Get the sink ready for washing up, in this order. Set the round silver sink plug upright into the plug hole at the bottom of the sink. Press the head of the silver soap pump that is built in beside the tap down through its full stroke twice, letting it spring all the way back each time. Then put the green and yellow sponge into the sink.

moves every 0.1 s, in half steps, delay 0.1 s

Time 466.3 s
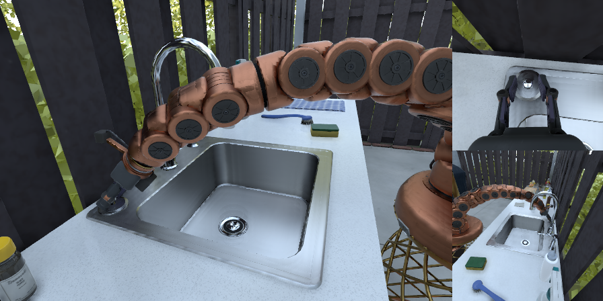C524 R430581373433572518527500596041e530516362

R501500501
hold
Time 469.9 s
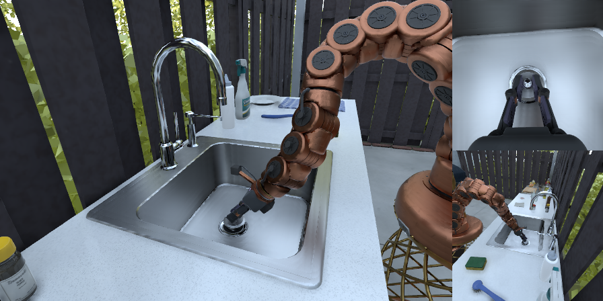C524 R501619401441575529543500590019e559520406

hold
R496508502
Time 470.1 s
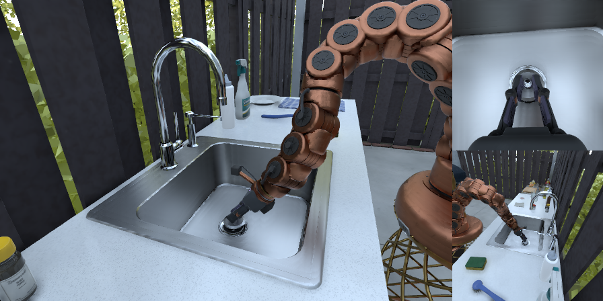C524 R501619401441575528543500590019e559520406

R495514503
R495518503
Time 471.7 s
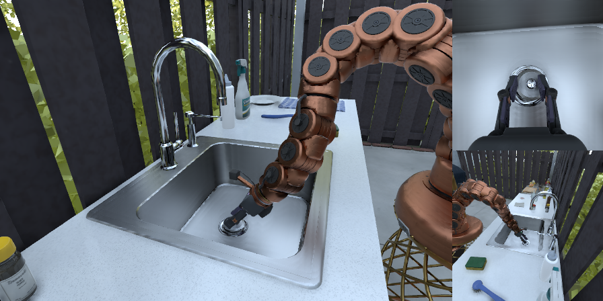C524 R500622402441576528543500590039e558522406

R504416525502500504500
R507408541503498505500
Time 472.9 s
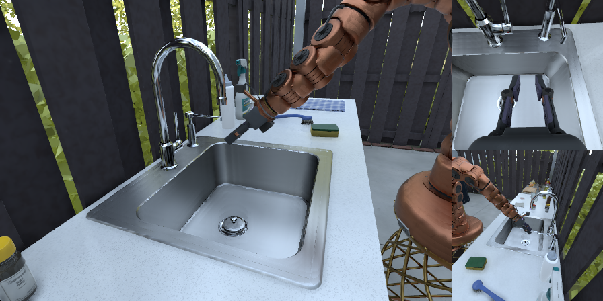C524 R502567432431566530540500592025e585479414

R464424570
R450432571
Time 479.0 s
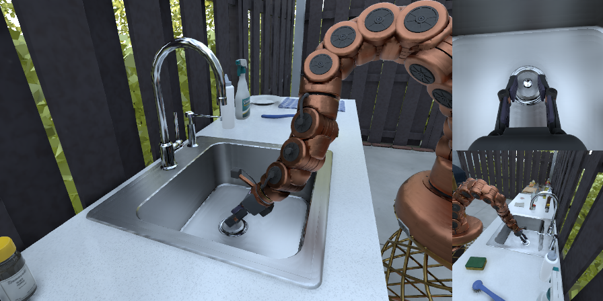C524 R500620402440574529543500590038e557520404

R503418524500498500500e536428513
R504410544500496503500e547424528
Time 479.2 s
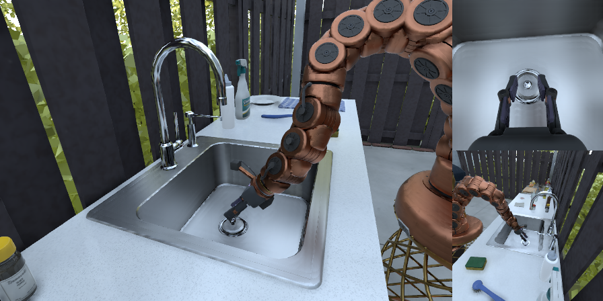C524 R500613402440574529543500590038e559514403

R508408558502496504500e553422531
R508412563502496504500
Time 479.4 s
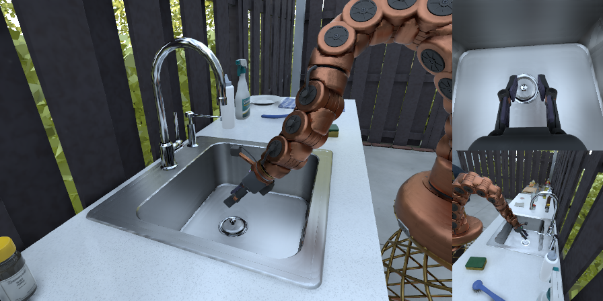C524 R501604406438573529542500591038e564506406

R508410566502496504500
R507412565502496504500
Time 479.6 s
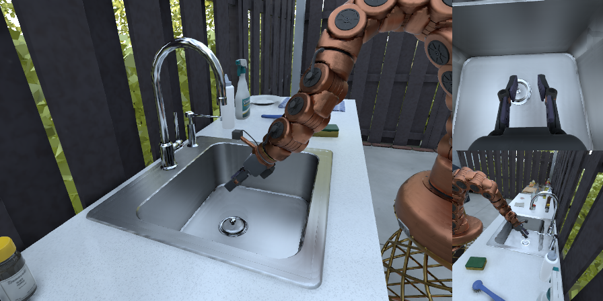C524 R502594413437572528541500591038e570498409

R505410566502496504500
R504414568502496504492
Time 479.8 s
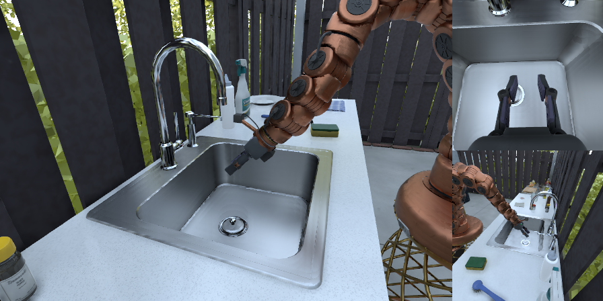C524 R502585419435571528539500592038e576490411

R500412567502498504500
R491412567502500504478
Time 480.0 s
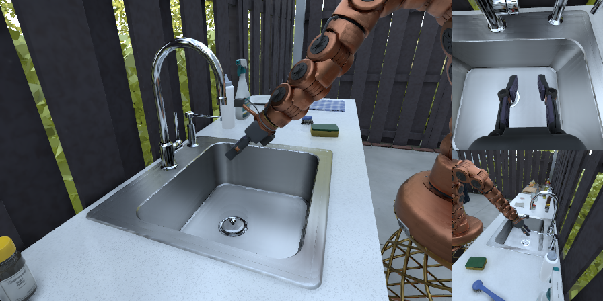C524 R503575426434570527538500592037e581483412

R484414569503500505500
R479416569503502505475
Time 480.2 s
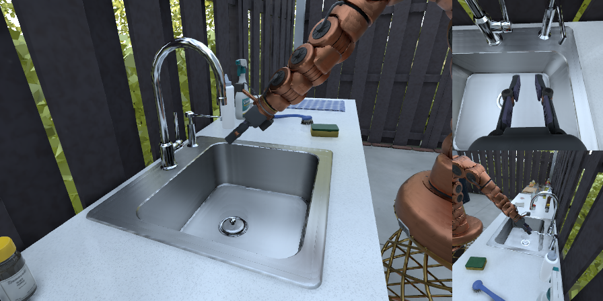C524 R502566433433569528538500592025e584477410

R466422571502502507500
R450430568502502507500
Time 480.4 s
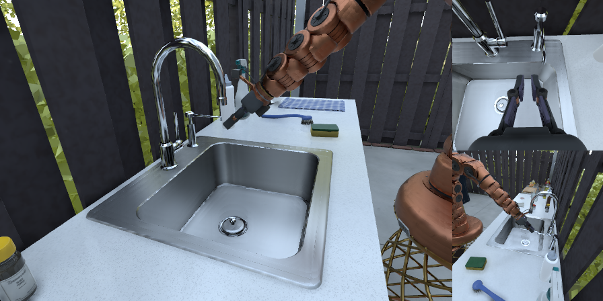C524 R500557440432567529539500592009e584473408

R439450563
R429466552502500504500
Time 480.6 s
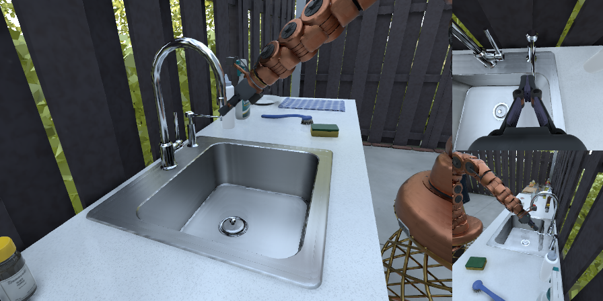C524 R495550447431566530539500592000e581471407

R434480541502500504500
R451488528
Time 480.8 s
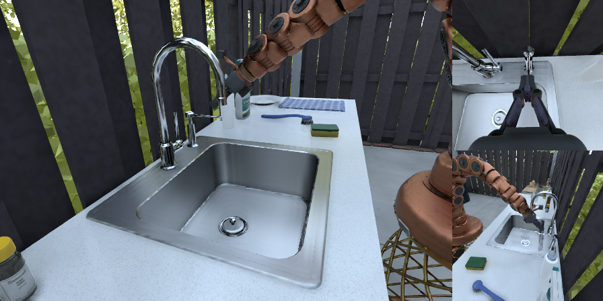C524 R487546453431566530539500592000e574473406

R468496517
R481496510
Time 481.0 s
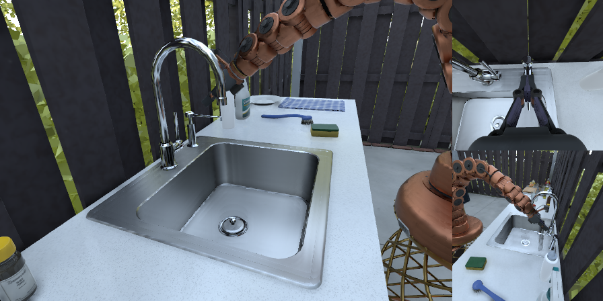C524 R482546455431565530540499592000e569476406

R492498503
hold
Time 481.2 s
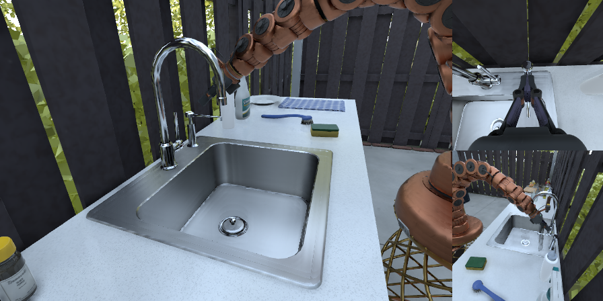C524 R480545456430565530540500592000e568477407

hold
hold
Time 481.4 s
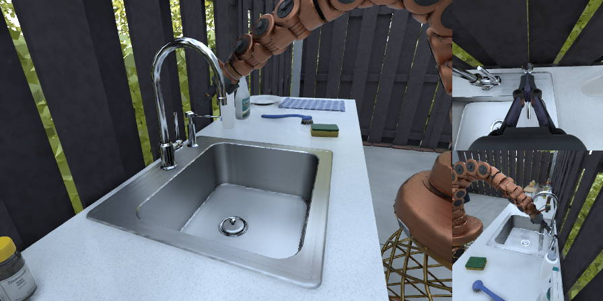C524 R479545456430564530539500592000e568477407

R485500508
R467504516
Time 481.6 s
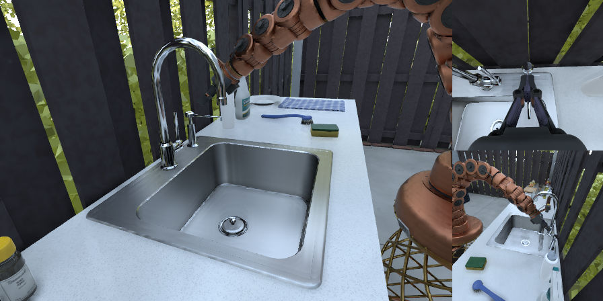C524 R479545456430564530539500592000e568477407

R453512523
R449518524
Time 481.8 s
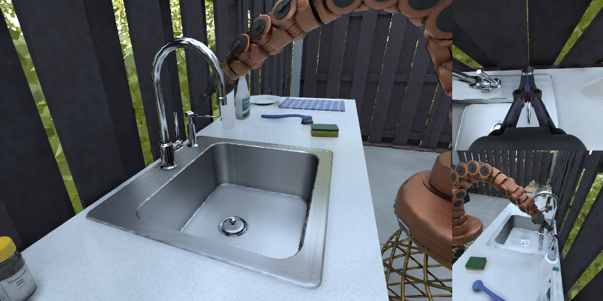C524 R476545458430565530540500592000e565479408

R456522520
R470524513
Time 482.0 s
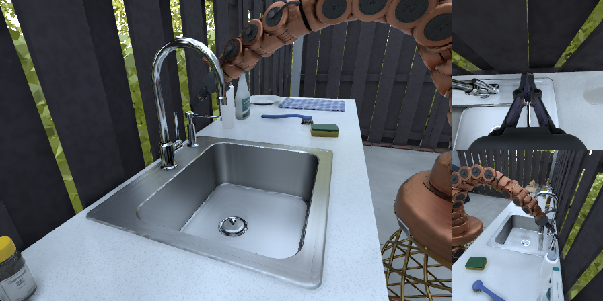C524 R471547460430565530540500592000e561484410

R482528505
R495528503
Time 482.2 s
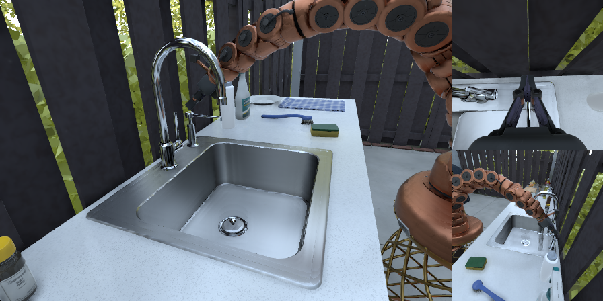C524 R468550461430565530540500592000e559487412

R500524500
R499524499
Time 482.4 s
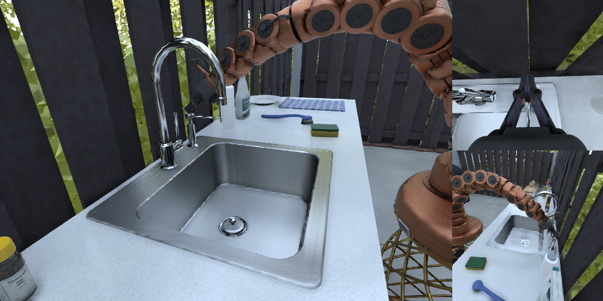C524 R467553462430564530539500592000e558488413

R499524499
R497524500
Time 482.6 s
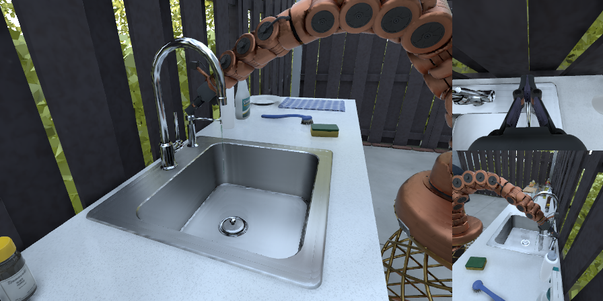C524 R467554462429564531540500592000e557489413

R499526501
R499530501
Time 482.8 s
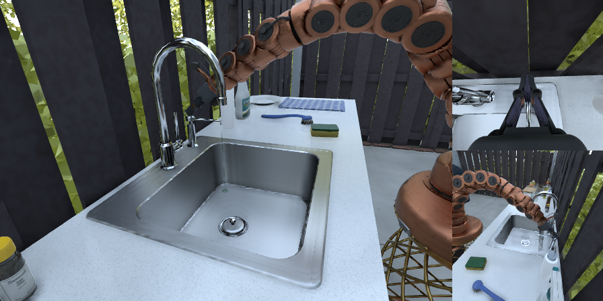C524 R467555462429563531540500592000e557489413

hold
hold
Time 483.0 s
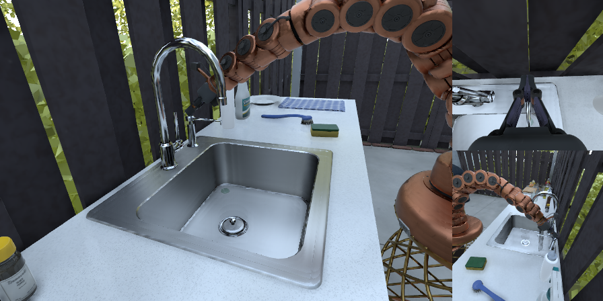C524 R467555462428562531540500592000e557489413

R497530500
R497524500
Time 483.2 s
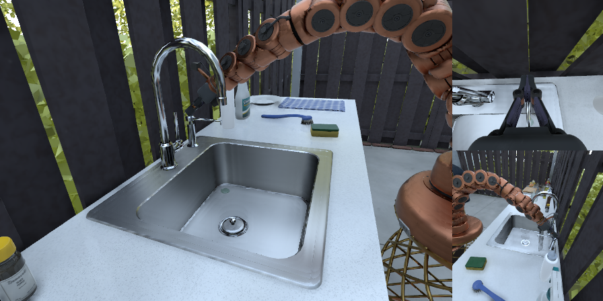C524 R467555462428562531540500592000e557489413

R497506500
R499486501
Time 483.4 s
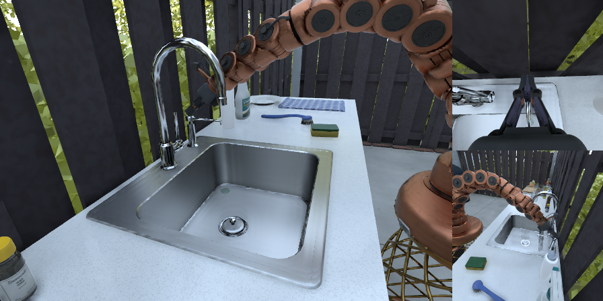C524 R467555462428563531540500592000e557489413

R499470501
R499470501
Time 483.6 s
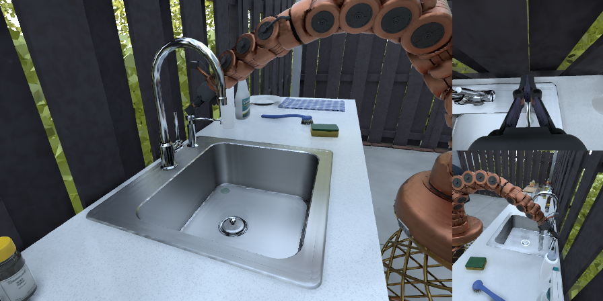C524 R467553462429564530539500592000e558489413

R499480501
R500496500
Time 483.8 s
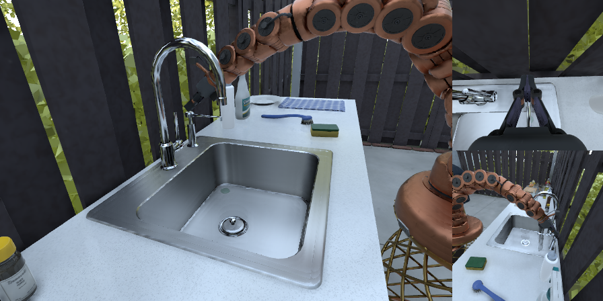C524 R467550462430564530539500592000e559487412

R499514501
R500524500
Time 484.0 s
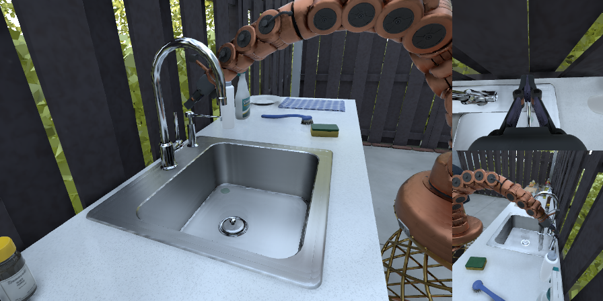C524 R467549462429564530539500592000e559487412

R500526500
R500522500
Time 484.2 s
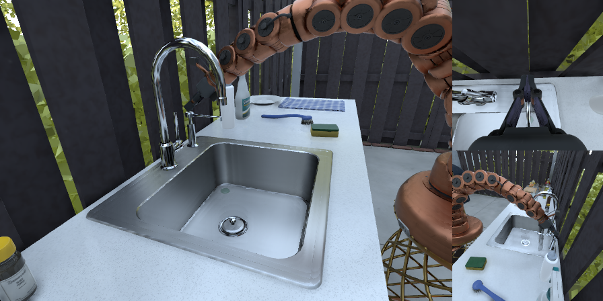C524 R467552462430564530539500592000e558488413

R500520500
R500520500
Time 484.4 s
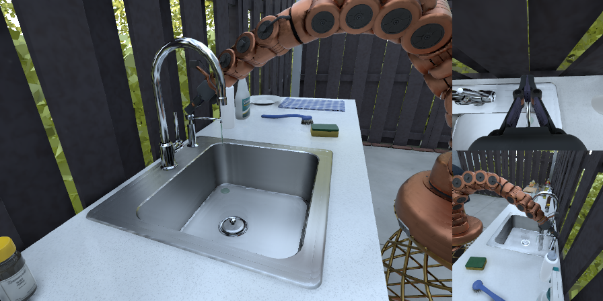C524 R467554462429564530539500592000e558489413

R500520500
R500520500
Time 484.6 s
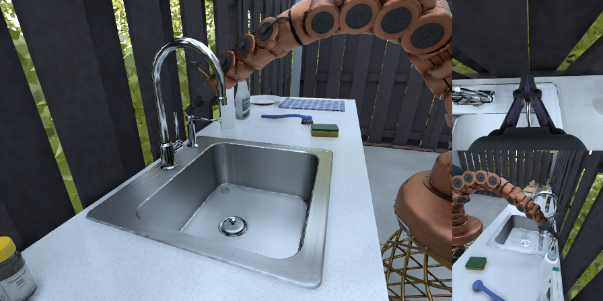C524 R467555462429563531540500592000e557489413

Re495504509
hold
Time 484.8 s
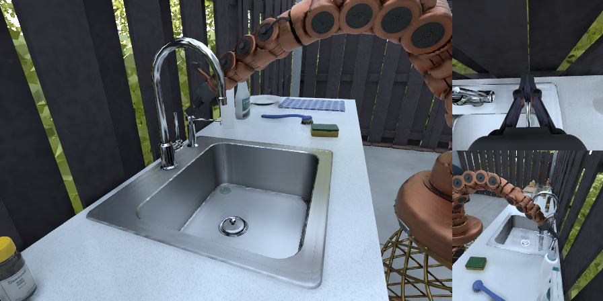C524 R467555462429563531540500592000e557489413

hold
hold
